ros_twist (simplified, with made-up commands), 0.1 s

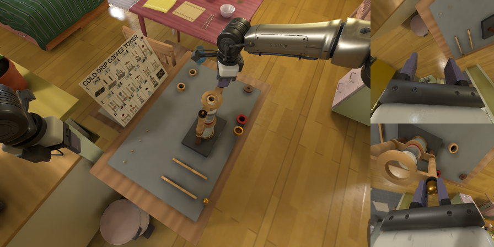R 598 -250 333, 0 -1 -100, 97 -24 0, 23. L 435 239 416, 0 0 -100, 3 -100 0, 61. Base. Head -15 63. Camera 221 -16 837, 43 -11 -89, -25 -97 0

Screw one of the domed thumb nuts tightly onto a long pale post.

right_twist: {linear: {x: 0.000, y: 0.000, z: 0.000}, angular: {x: 0.00, y: 0.00, z: -1.03}}
right_gripper: {position: 0.033}
left_twist: {linear: {x: 0.000, y: 0.000, z: 0.000}, angular: {x: 0.00, y: 0.00, z: 0.00}}
left_gripper: {position: 0.061}
cmd_vel: {linear: {x: 0.000, y: 0.000}, angular: {z: 0.00}}
head: {pan: 0.00, tilt: 0.00}
